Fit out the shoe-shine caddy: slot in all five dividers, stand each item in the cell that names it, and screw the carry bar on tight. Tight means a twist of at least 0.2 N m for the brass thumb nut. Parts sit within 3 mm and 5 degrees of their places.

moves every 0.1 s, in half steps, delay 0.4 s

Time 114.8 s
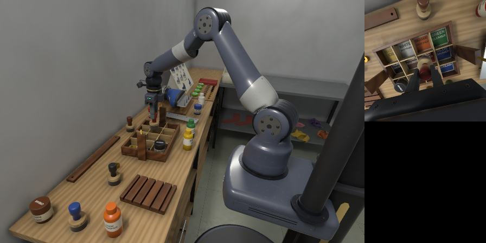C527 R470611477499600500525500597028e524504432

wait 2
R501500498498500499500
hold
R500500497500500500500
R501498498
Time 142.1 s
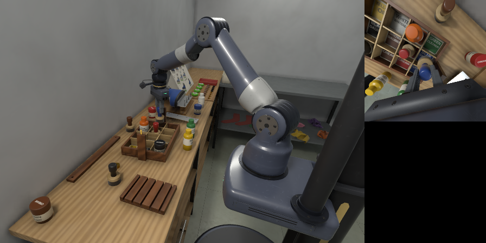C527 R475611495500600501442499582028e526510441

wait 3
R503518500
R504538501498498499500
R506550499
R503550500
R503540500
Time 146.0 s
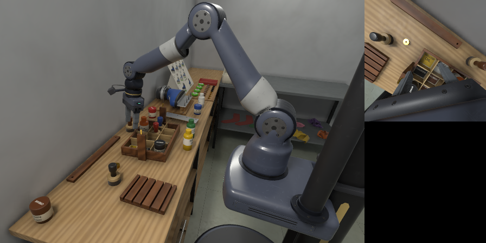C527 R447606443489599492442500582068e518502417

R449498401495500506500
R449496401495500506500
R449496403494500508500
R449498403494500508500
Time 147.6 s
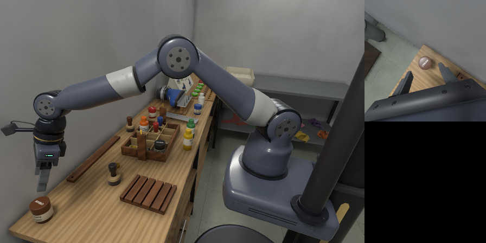C527 R401611358471594479442500582068e496523380

hold
hold
hold
hold
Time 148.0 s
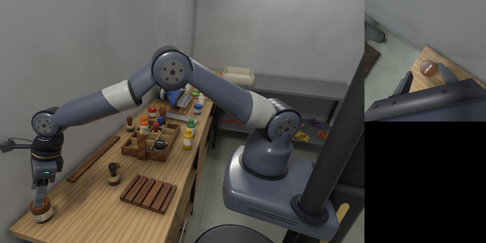C527 R399619355470593478442500582068e493529379

hold
R503496502
hold
R502498504
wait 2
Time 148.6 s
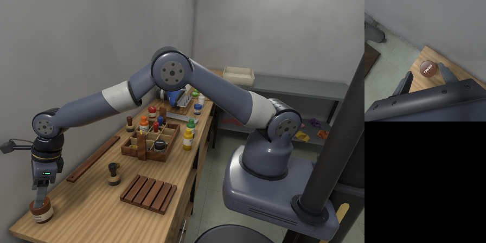C527 R399620355470593478442500582068e493529379

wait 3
R497520500
R492540501500500503500
R494546501
R502532501
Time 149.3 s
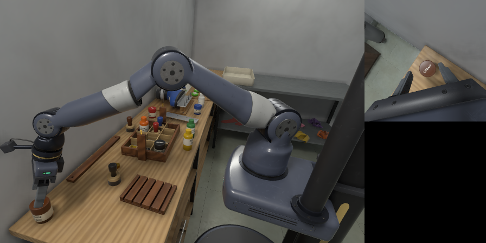C527 R399620356470593478442500582068e493529379

R502520501
R502510501
R502502501
hold
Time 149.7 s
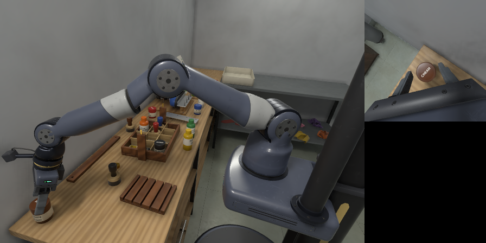C527 R398628356469593479442500581068e491534379

R502498501500500500460
R502498501500500500460
R503498502500500500460
R503498502500500500460
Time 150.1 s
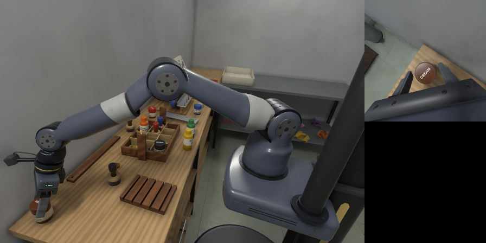C527 R398630356469593479442500582068e490536378

R502498501500500500490
R502498501500500500490
R503498500500500500490
hold
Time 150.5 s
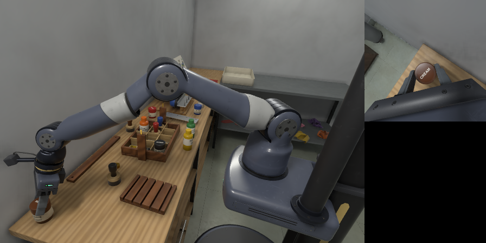C527 R398630356469593479442500581050e490536378

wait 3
R510478510
R519456521
R534440542
R551440559
R561442572
R566450573
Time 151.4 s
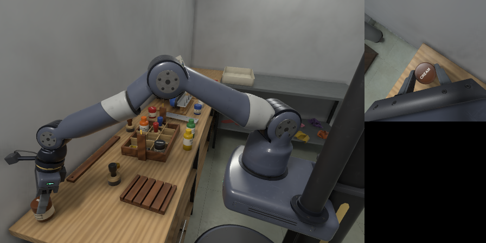C527 R399628357469593479442500582050e491534379

R566456576
R567458578
R567458578
R568458577
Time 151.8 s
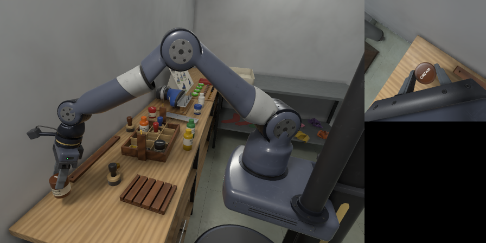C527 R410616370469593479442499582050e499518385

R568458577
R568458577
R565460577
R567460578
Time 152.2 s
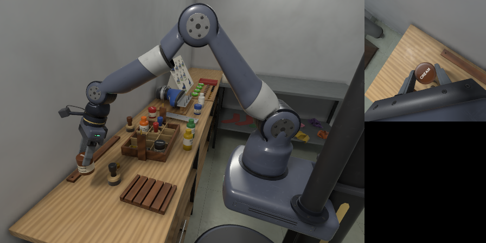C527 R424607387469593479442499582050e509504393

R566460576
R567458578
R565458577
R565460577
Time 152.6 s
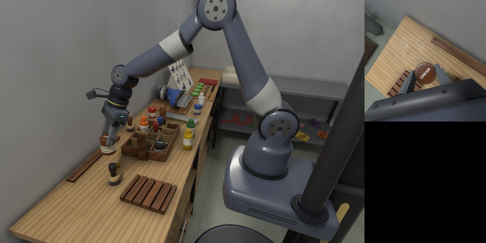C527 R438599403469593479442499582050e521495401

R565460577
R565460577
R567458578
R567460578
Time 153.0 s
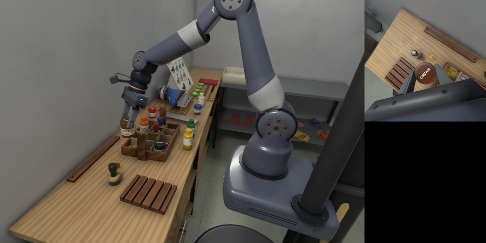C527 R452590420469593479442499581050e533488406

R565464577
R565470580
R565490577
R560514574
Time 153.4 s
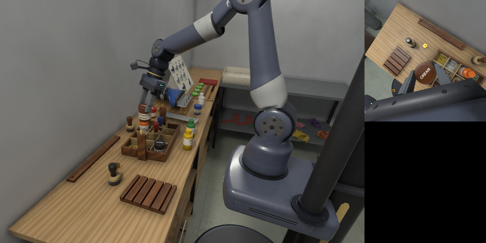C527 R466581437469593479442499581050e544484409

R539554548
R514588518
R503606502500500500500
R500606500
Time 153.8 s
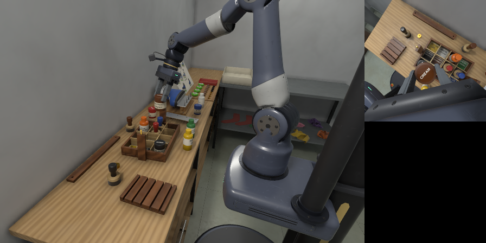C527 R480577453469593479442499581050e551482413

R502596501
R501582498
R501558498
R503534500
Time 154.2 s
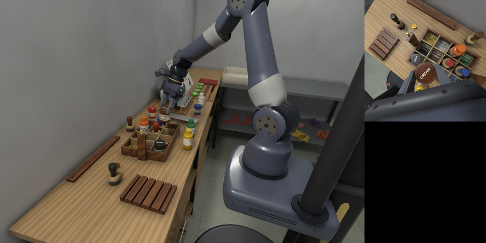C527 R483597458469593478442500581050e546487421

R503516500
R501508498
R500502500
hold
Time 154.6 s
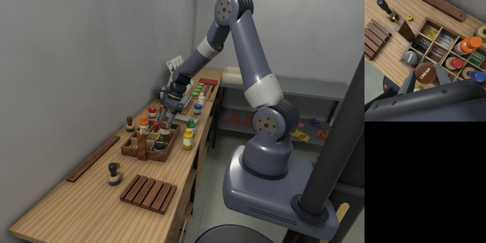C527 R483613458469593479442499581050e539493429

hold
hold
hold
hold
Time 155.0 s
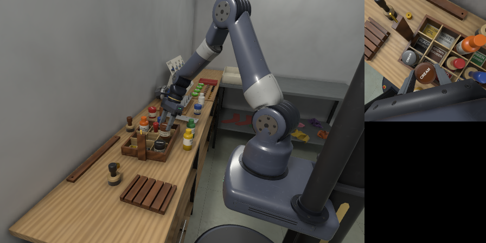C527 R483614458469593479442499581050e538495431

R501500498
hold
hold
R501498498
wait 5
R498518499498500499500
R496538499
R496548499
R498544499
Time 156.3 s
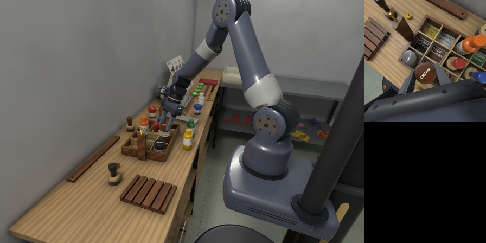C527 R483615457469593479442499582050e538495431

R501536498
R503524500
R503514500
R503506500
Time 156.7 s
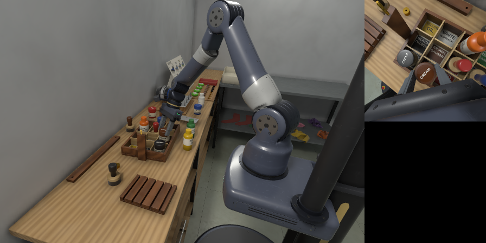C527 R482623457470593478442500582050e534499434

hold
hold
R501500498501500498512
hold
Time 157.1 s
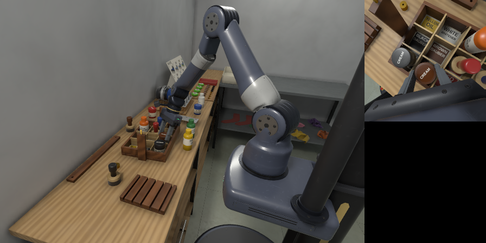C527 R482628457470593478442500582050e531502437

R500500500500500500500
hold
hold
hold
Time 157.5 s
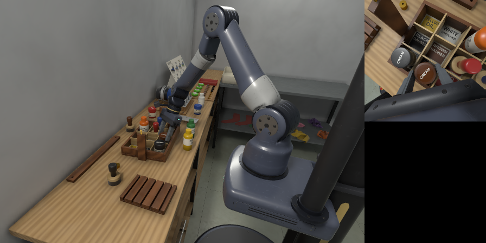C527 R482628457470593479442500581059e531502437

R503474500
R503446500
R501418498
R501408498
R500422500
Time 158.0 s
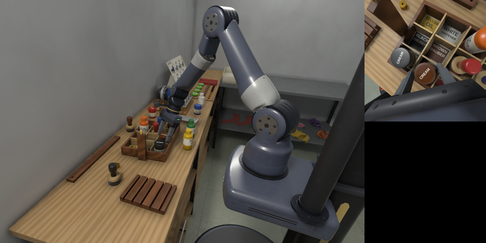C527 R482628457470593478442500582062e531502437

R500446500
R500474500
hold
hold
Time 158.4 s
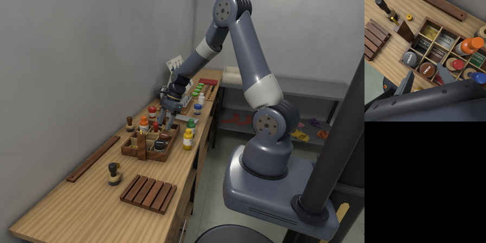C527 R482610457470593479442500582062e538494430

hold
hold
B500497500
B501488500
B503475500
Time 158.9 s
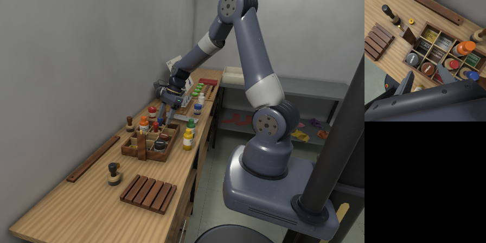C527 R482606457470593478442500581062e541491426

B504462500
B505452500
B506444500
B506440500
B506438500
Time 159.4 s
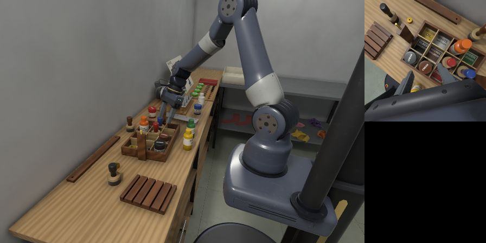C527 R483606462470593479442500581062e542491432

B506439500
B506441500
B506449500
B505458500
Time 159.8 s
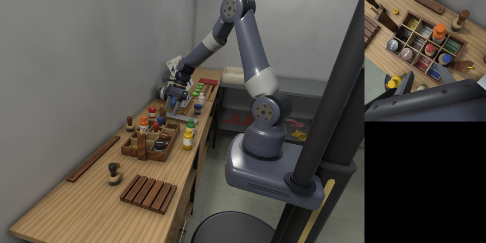C527 R490606485470593478442500582062e548491454

B503469500
B501481500
hold
hold
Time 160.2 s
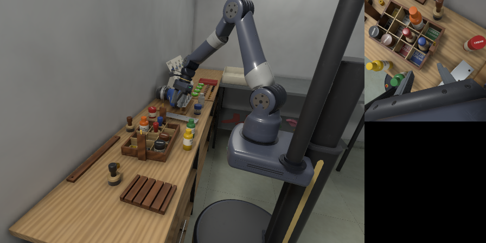C527 R496606510470593478442500581062e555491478

hold
hold
R517504520502500497507
R534510542506500492500
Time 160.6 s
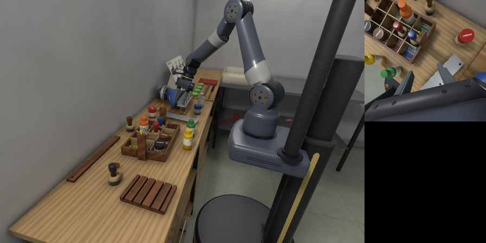C527 R499606518470593478442500581062e557491487

R549516565509500487500
R561520582512500484500
R569522592513500482500
R570522594514500481500
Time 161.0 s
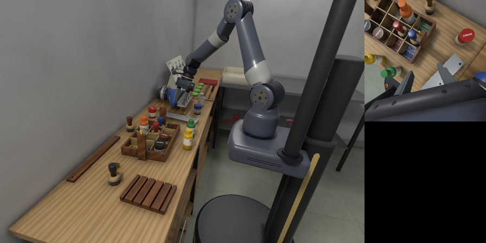C527 R500606519471593479442500581063e557491488

R569524592514500481500
R567524591513500482500
R563526586513500482500
R556526573512500484500
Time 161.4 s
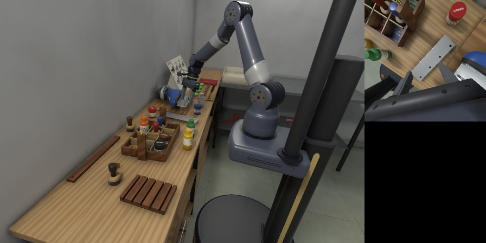C527 R512610536481597486442500581069e559494495

R539522551508500489500
R523518529506500495500
R511514513
R503508502501500498500
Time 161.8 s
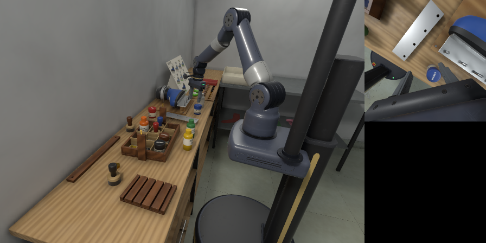C527 R526616555494600495442500581069e561500504

R501502498
R501500498
hold
hold
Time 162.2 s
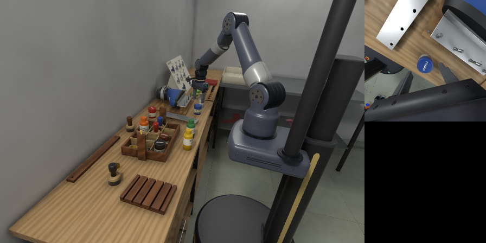C527 R532620563499600500442500581069e561504508

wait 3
R498514499
R498530499503502500500
R500540497
R501538498
R500528500
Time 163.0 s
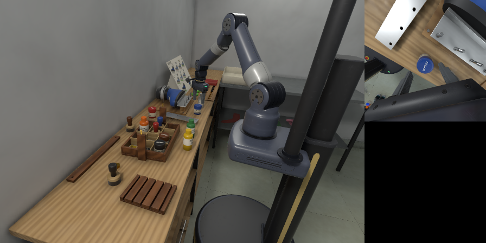C527 R532621563500600500442500581069e561504509

R501518498
R501510498
R501506498
hold
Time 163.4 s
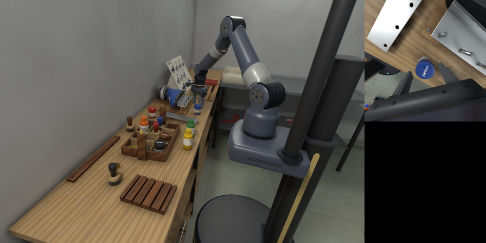C527 R532628563500600501443500582069e559508512

hold
R501498498500500500460
R501498498500500500460
R501500498500500500460
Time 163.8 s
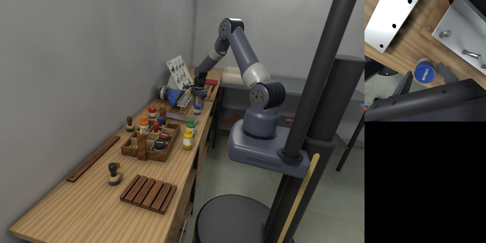C527 R532631563500600501443500582069e558509513

R500500500500500500460
R500500500500500500460
R500500500500500500490
R501500498500500500490
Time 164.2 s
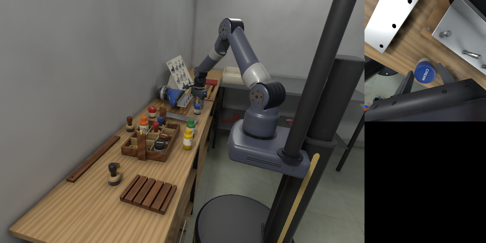C527 R532631563500600501443500582057e558509513

R501500498500500500490
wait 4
R495482489
R487464473
R471454449
R458460425
R451468412
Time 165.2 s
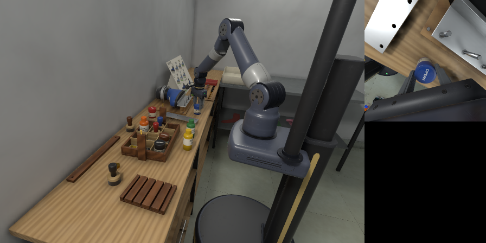C527 R532631563500600501443500582050e558509513

R447476409
R447482409
R448484408
R450484409
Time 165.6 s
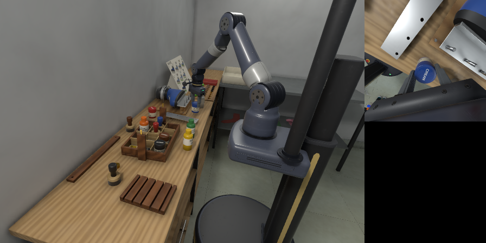C527 R526623553500600501443500582050e557502504

R447484409
R447484409
R449486411
R448486408
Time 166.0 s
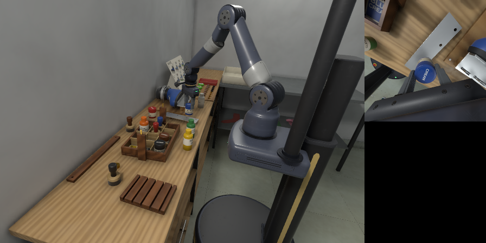C527 R514619533500600501443500582050e552497492

R449488411
R453490419
R459494430
R472498450
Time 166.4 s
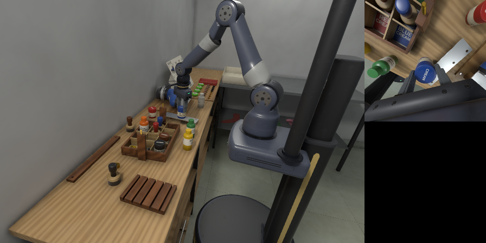C527 R503616513500600501443500582050e548493481

R484500471
R492502487
R498504496
hold
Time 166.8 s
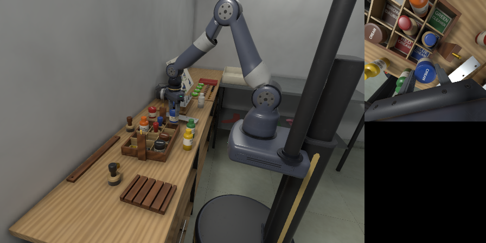C527 R492615496500600501443500582050e544493472

hold
hold
hold
hold
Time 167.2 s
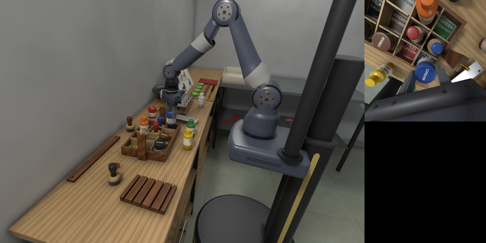C527 R489615491500600500443500582050e542493470

hold
R504518498
R505538496
R504548498
R503546500
R503538500
R503524500
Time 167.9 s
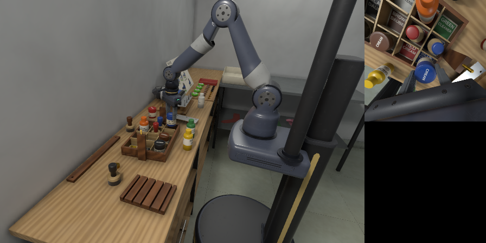C527 R490618491500600500443500582050e541494471

R503514500
R502506501
hold
hold
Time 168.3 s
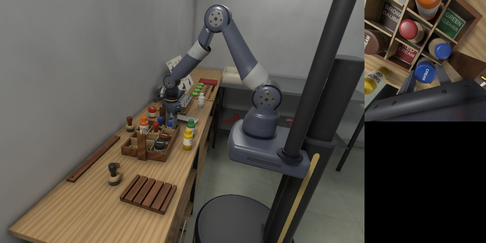C527 R490628491500600500443500582050e535499473

R502498501
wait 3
R500500500500500500512
hold
hold
R503498500
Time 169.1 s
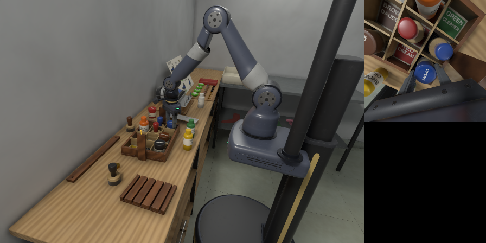C527 R490629491500600500443500582050e534500473

hold
hold
R503478500
R503452500
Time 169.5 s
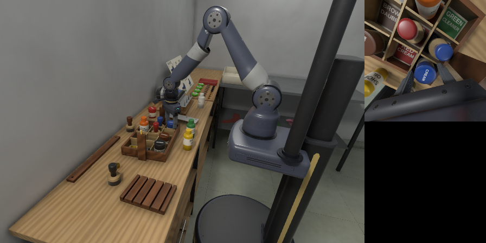C527 R490629491500600500443500582062e534500473

R500424500
R499404502
R496396509
R488406523500500500507
R471432550
